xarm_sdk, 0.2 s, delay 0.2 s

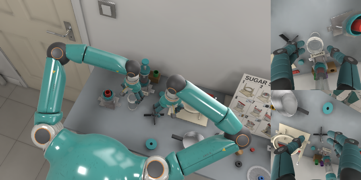R 360 -200 1046, 0 1 -100, -43 90 0, 61, tips 0 -40 145, 12 39 146, -12 39 147. L 428 -9 968, 1 0 -100, 36 93 1, 61, tips 0 40 146, 12 -38 146, -12 -38 146. Base. Camera -115 -205 1977, 49 16 -86, 33 -94 1
right.set_servo_cartesian([359.8, -200.1, 1046.3, 179.7, 0.4, -154.3])
right.set_gripper_position(413)
right.move_thumb(0.0, -39.7, 145.5)
right.move_index(11.5, 38.7, 146.4)
right.move_middle(-11.5, 38.8, 146.6)
left.set_servo_cartesian([428.2, -8.9, 967.9, 179.7, 0.3, 158.7])
left.set_gripper_position(410)
left.move_thumb(0.0, 39.7, 145.6)
left.move_index(11.5, -38.3, 146.4)
left.move_middle(-11.5, -38.1, 146.3)
base.move(0.0, 0.0, 0.0)

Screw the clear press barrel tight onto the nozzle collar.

right.set_servo_cartesian([359.7, -200.3, 1046.4, 179.7, 0.4, -154.3])
right.move_thumb(0.0, -40.1, 145.4)
right.move_index(11.5, 39.0, 146.4)
right.move_middle(-11.5, 38.7, 146.6)
left.set_servo_cartesian([428.3, -9.1, 950.9, 179.7, 0.3, 158.7])
left.set_gripper_position(347)
left.move_thumb(0.0, 35.0, 145.5)
left.move_index(11.5, -34.4, 146.4)
left.move_middle(-11.5, -34.1, 146.3)
base.move(-0.1, -0.2, 0.0)
